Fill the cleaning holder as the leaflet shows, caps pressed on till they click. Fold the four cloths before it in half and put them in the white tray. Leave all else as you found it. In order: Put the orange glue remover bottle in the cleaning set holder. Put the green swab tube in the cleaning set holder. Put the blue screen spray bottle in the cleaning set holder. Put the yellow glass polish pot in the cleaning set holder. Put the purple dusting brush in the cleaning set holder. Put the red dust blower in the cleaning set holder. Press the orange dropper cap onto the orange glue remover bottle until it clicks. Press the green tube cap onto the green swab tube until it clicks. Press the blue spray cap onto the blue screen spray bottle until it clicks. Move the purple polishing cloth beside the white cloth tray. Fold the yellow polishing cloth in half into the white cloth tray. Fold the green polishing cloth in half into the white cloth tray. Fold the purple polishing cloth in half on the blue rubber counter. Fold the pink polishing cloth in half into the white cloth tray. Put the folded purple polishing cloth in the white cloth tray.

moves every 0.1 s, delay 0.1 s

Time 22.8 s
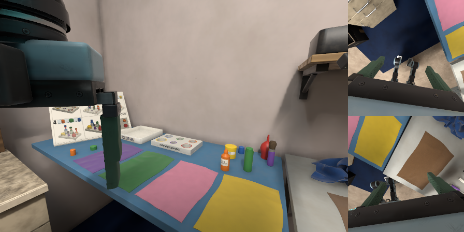C510 R586524305499600500598501521110e624490241 L475524284501600500598499521110e412506255 E488511

hold
E508510
E526535
E549566
E564586
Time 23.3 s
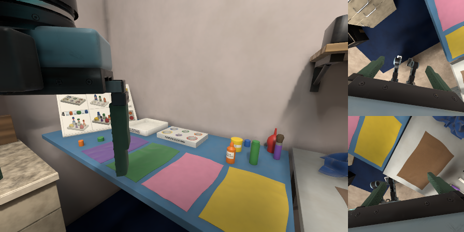C515 R590522300499600500599501515110e624489234 L478522285501600500599499516110e414504260 E491516

E564586
E547563
hold
hold
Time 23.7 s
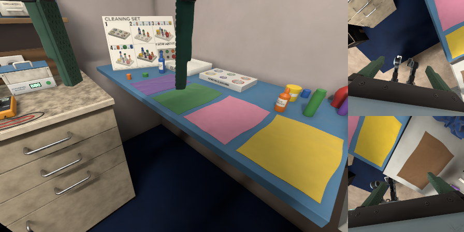C534 R605515278499600500600501490110e622482205 L493515291501600500600499491110e425497283 E505535

hold
hold
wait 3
R500498500 L500498500
R500494499e502496500 L500494499e501496500
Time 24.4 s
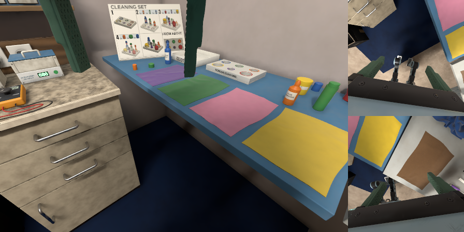C536 R606514276499600500599501488110e621481203 L494515292501600500599499489110e426496285 E506536

R500488499e503490499 L500488498e501490498
R500484499e502484499 L500484498e500484496
R500481499e501480498 L500481499501500500500e500480495
R500476499501500500500e499477498 L500476500e501477494
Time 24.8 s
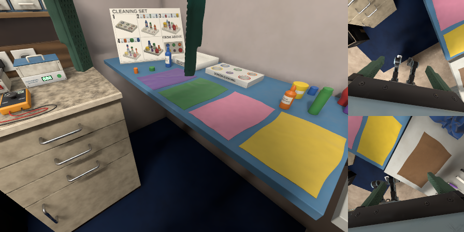C536 R607514278499600500599501488110e622483205 L494515293501600500599499488110e426498286 E506536

R500472500e498476499 L500473500e502475493
R500476500e498477500 L500476500e501477494
R500480500e499478499 L500479500e500479495
R500481500e499479499 L500481500e500480496
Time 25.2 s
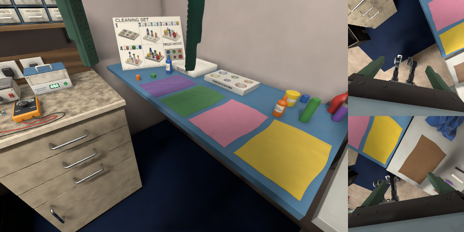C536 R607514281499600501599501488110e622483208 L495515297501600501599499488110e427497287 E506536

R500479500e499478499 L500480500e500480495
R499479500e499478500 L500479500e501479495
R500481500e499479500 L500480500e501480496
R500480501e499479500 L500481501e501480496
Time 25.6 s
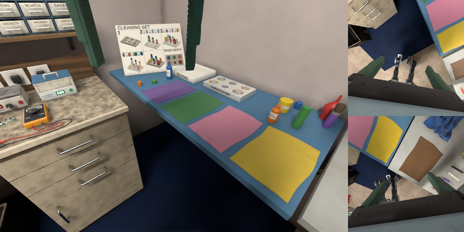C536 R607515285499600501599501488110e622485212 L495516300501600501599499488110e428500289 E506536

R500479501e498479500 L500479501e501479495
R500480500e498479500 L500480500e501479495
R500482500e499481500 L500482500e500482497
R500481501e499481500 L500481500e501481497
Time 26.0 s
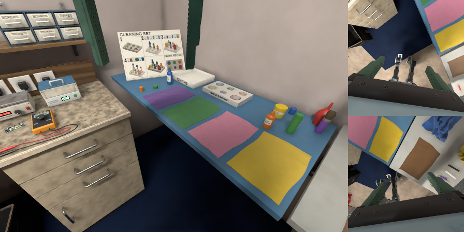C536 R608516287499600501599501488110e622485215 L496517303501600501599499488110e429500289 E506536

R500481501e499480500 L500480500e501480496
R500480500e499480500 L500480500e501480496
R500480500e499480500 L500481501e501480497
R500479500e499480500 L500480501e501479496
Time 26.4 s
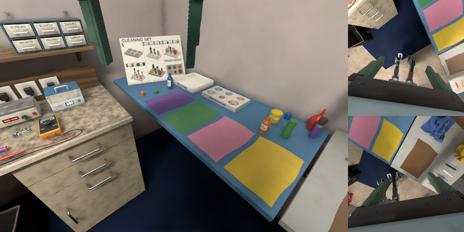C536 R608517290499600501599501488110e621485217 L496517306501600501599499488110e430501290 E506536

R500480501e498480501 L500479500e501479496
R500479500e498480501 L500478500e501479496
R500480500e499481501 L500480501e501480497
R500480500e499481501 L500481501e501480497
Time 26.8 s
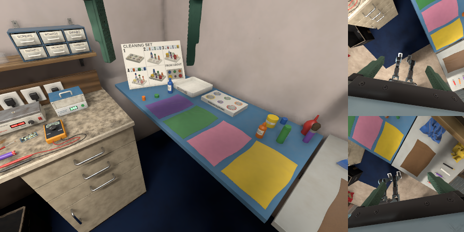C536 R608516293499600501599501488110e621486220 L496517309501600501599499488110e430501291 E506536

R500482501e499482501 L500483500e500482498
R500486501e501483501 L500485500499500500500e499483498
R500491501499500500500e502487501 L500490501e499487499
hold
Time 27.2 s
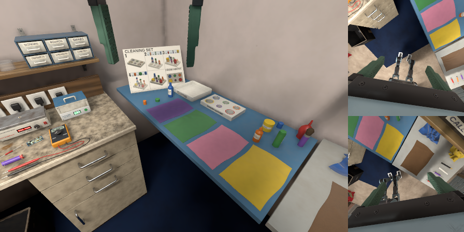C536 R609518295499600501599501488110e621486222 L497518311501600500599499488110e431500292 E506536

hold
L500500500
hold
hold
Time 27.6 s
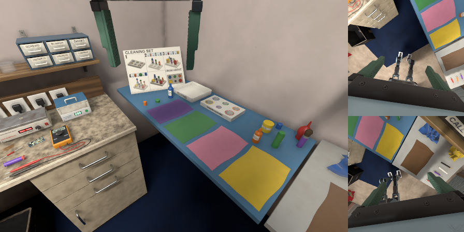C536 R609519296499600500599501488110e622486223 L497520312501600500599499488110e431501293 E506536

hold
E488497
E461490
E428482
E402476
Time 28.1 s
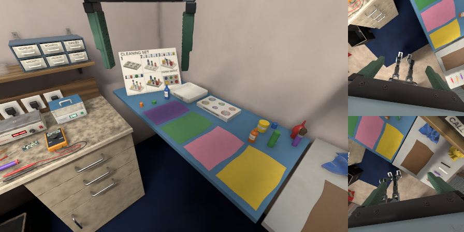C535 R605519301499600500600501493110e622486229 L493520311501600500600499493110e428501289 E503536

E393474
E404477
E434484
hold
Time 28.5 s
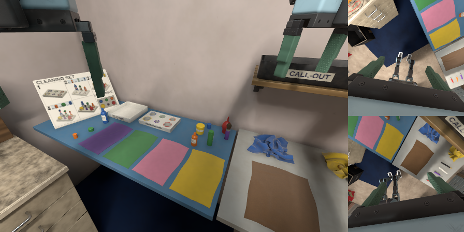C530 R572521332499600500595501530110e614488271 L464522301501600500595499530110e411503256 E482530

hold
hold
hold
hold
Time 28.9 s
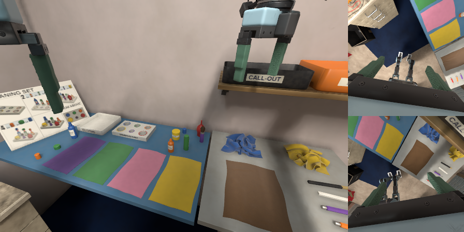C527 R553522342499600500589501546110e605489289 L452523292501600500589499546110e408504239 E472528

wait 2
R501500500
R503500500500501500500
R506500500500502500500
R510500499500503501500
R513501499501504501500
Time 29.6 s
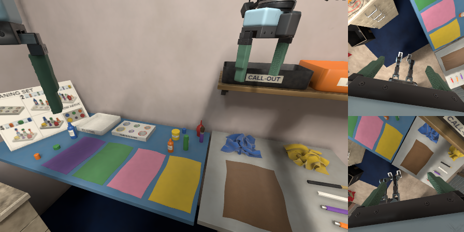C527 R555522342499600500589501545110e606490289 L452523292501600500589499546110e408504239 E472528

R517501498501505501500e512503492
R520502498500507501500e513503491
R522503497500508502500e516505491
R524505496500508502500e519508490
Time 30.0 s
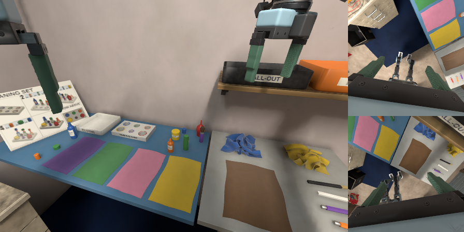C527 R562523341498600501593502538110e611491286 L452523292501600500589499546110e408504239 E472528

R525507495499509502500e520510489
R526509495499509503500e521513489
R526511494499509503500e522515489
R526514493498509503500e522517489
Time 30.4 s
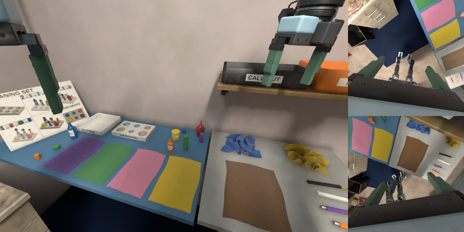C527 R573526339494600500597506525110e620496281 L452523292501600500589499546110e408504239 E472528

R525516492497509504500e522520490
R522519491497509505500e522523491
R518522491496509505500e521525492
R514524491496508504500
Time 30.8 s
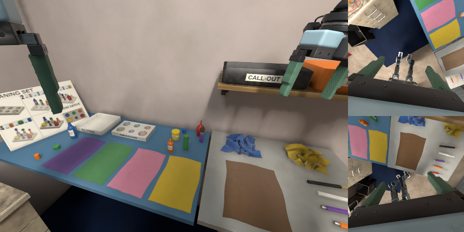C527 R583533336487599498598513511110e630505276 L452523292501600500589499546110e408504239 E472528

R510526491495506504500
R505527491495505505500
R500528492495504505500e513532502
R494527492495503505500e510533506
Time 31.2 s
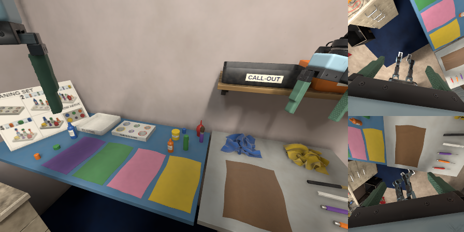C527 R587543332480598494598520501110e638518275 L452523292501600500589499546110e408504239 E472528

R489527491495501504500e507532508
R485525491496500503500e503531512
R480523492496498503500e501531514
R476521492497497502500e497527517
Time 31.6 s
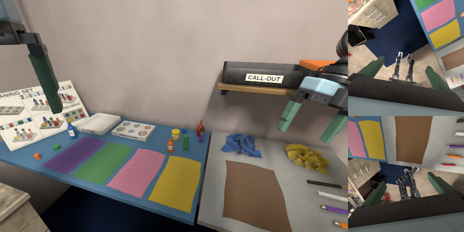C527 R583556328473595487596527496110e641532278 L452523292501600500589499546110e408504239 E472528

R473519491497496501500e495526519
R472515491498495501500e492522521
R471512490499495500500
R470510489500494499500
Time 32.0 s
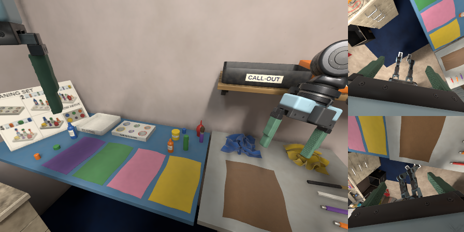C527 R572564324472594481596529501110e639543286 L452523292501600500589499546110e408504239 E472528

R470508489501493498500e485512524 Le500500500
R471506489502493497500e485506523
R471504487503493497500e482501524
R473504487503493496500e483500522
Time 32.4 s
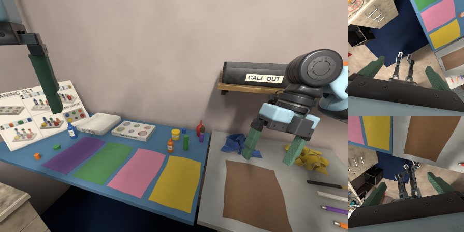C527 R561568320475595480596527508110e633548296 L452523292501600500589499546110e408504239 E472528

R478502488504494496500e483497519
R480501489505494496500e483496518
R482501490505495496500e484493516
R485500490505495495500e484492515
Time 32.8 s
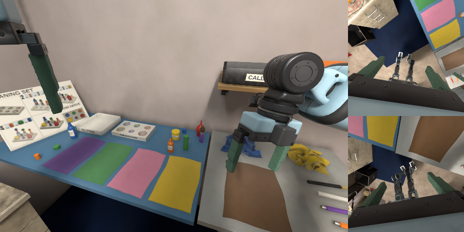C527 R548569314484597484596519521110e625547305 L452523292501600500589499546110e408504239 E472528

R487499490505495495500e486489513
R489500492505496496500e487489510
R491500493505497496500e489490508 Le500499500
R493500494505497496500e489490507
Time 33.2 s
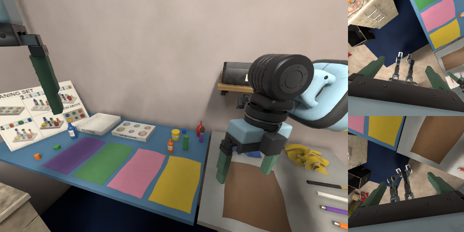C527 R542570310493599491595510529110e618544311 L452523292501600500589499546110e408504240 E472528

R495499494504497497500e492491505
R496499495503498498500e493491503
R497500497503499498500
R498500498503499498500
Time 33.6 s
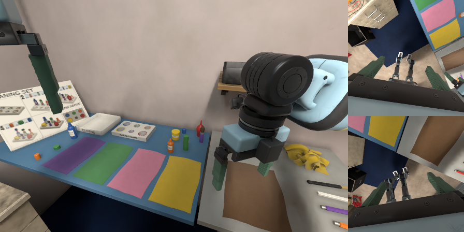C527 R540569308498600497594503533110e614539313 L452523292501600500589499546110e408504239 E472528

R498499498
hold
hold
hold
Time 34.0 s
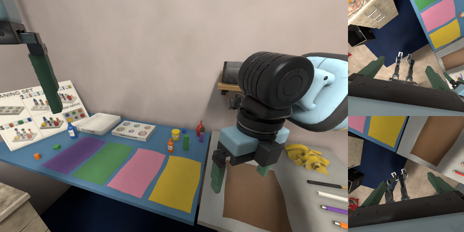C527 R539569307500600500594500534110e613538314 L452523292501600500589499546110e408504239 E472528

B500500496
B500500486
B500500473
B500500460
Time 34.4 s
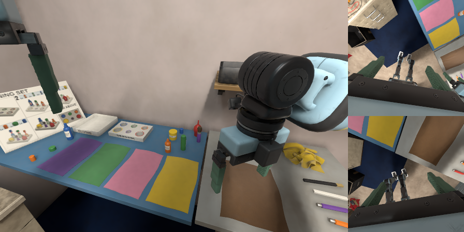C527 R539569307500600500594500533110e612538315 L452523292501600500589499546110e408504238 E472528

B500500449
B500500440
B500500433
B500500428
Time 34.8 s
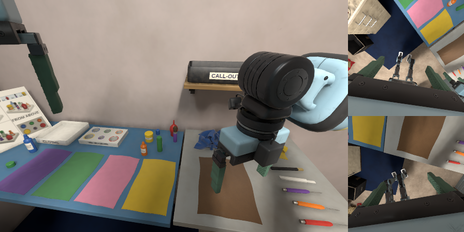C527 R539569307500600500594500533110e610538316 L452523292501600500589499546110e407504236 E472528

B500500425
B500500424
B500500426
B500500431
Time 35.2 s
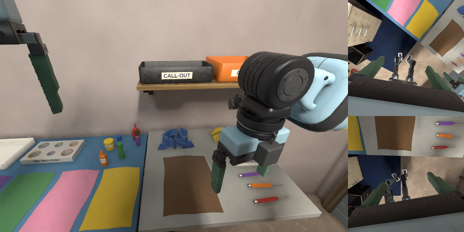C527 R539569307499600500594501533110e609538317 L452523292501600500589499546110e407504236 E472528

B500500437
B500500445
B500500455
B500500466
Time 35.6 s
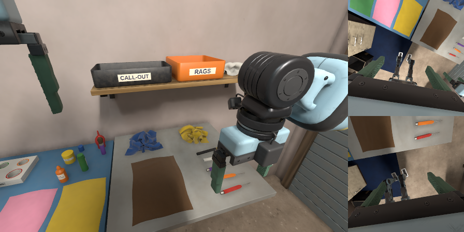C527 R539569307499600500594501534110e611538316 L452523292501600500589499546110e407504237 E472528

B500500479
B500500492
B502502499
B505506501
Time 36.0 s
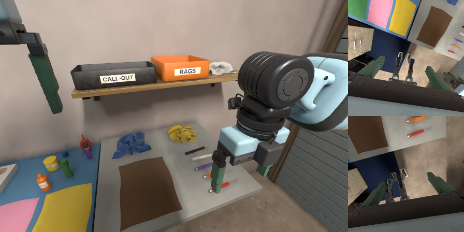C527 R539569307499600500594501534110e613538314 L452523292500600500589499546110e408504239 E472528

B510510500
B514513500
B517517500
B521521500
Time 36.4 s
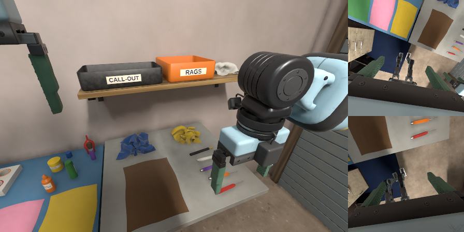C527 R539569307500600500594501534110e614538314 L452523292501600500589499546110e409504239 E472528

R499500500 B524524500
B527527500
B529530500
B532532500
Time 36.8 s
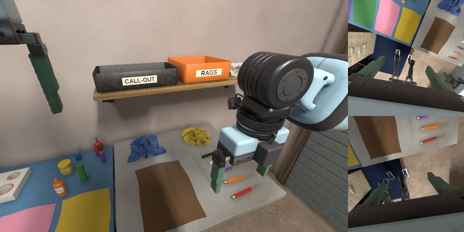C527 R539569307499600500594501534110e615538313 L452523292501600500589499546110e410504239 E472528

B534534501
B535536501
B537537500
B538538500
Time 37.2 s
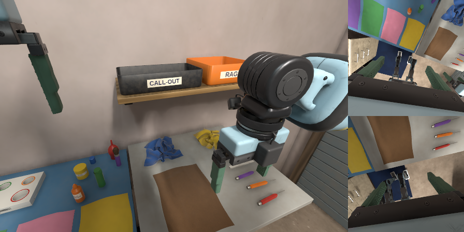C527 R539569307500600500594501533110e615538313 L452523292501600500589499546110e411504238 E472528

B538538501
B538538501
B537538500
B536537500
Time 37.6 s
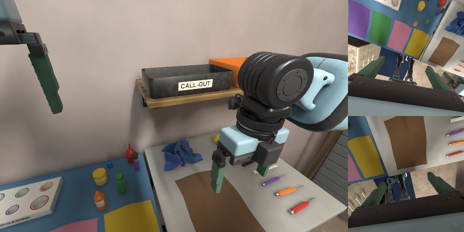C527 R539569307500600500594500533110e615538313 L452523292501600500589499546110e411504238 E472528

B536536500
B534534501
B532532501
B529529500
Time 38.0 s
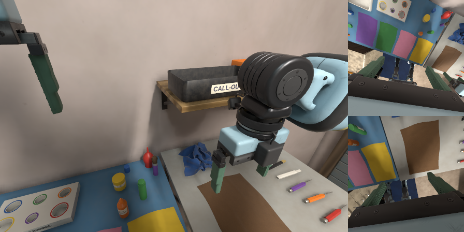C527 R539569307500600500594500533110e615538313 L452523292501600500589499546110e411504239 E472528

B526527500
B523524500
B521521500
B517517500
